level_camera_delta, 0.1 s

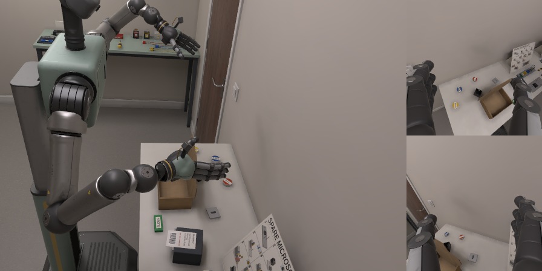R 94 632 793, 77 7 63, 62 14 -77, 126, tips 0 -75 145, 23 74 147, 0 74 147, -23 74 147. L -2 558 1439, 78 50 -38, -39 -9 -92, 126, tips 0 76 145, 23 -74 147, 0 -74 147, -23 -74 147. Base. Camera 1158, 7 58 81, 99 -12 0

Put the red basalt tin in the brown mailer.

R500500500 L505507504482489508500 B500500500
